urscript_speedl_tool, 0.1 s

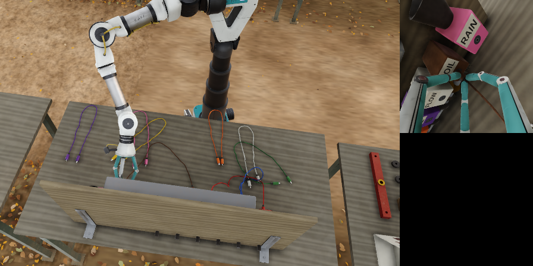R -263 1325 536, -8 70 -71, 7 71 70, 12, tips 0 -21 200, 8 0 197, -8 0 197. Base. Camera 1426, 5 85 53, 100 -5 0

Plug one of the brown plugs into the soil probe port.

speedl(in_tool([-0.001, 0.000, -0.005, 0.00, 0.00, 0.00]), a=5)
rq_move(210)
set_thumb([0.000, 0.000, 0.000])
set_index([0.017, 0.018, 0.003])
set_middle([-0.016, 0.018, 0.004])
set_base([0.000, 0.000, 0.00])
